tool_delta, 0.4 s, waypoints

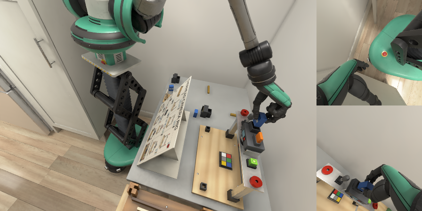R 366 371 314, -6 97 -24, 95 -2 -31, 15, tips 15 30 124, 24 59 126, 6 60 125, -10 43 55, -22 42 51. L -384 968 971, -46 76 -46, -65 -64 -41, 96, tips 15 12 123, 21 -106 124, 4 -106 125, -13 -107 122, -28 -104 102. Base. Camera 1484, 2 72 70, 100 -3 0

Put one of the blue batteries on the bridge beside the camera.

R500501509499501507486t502520493i498488496m500491496r500500500l500500500 L500500500t500500500i500500500m500500500 B500500500
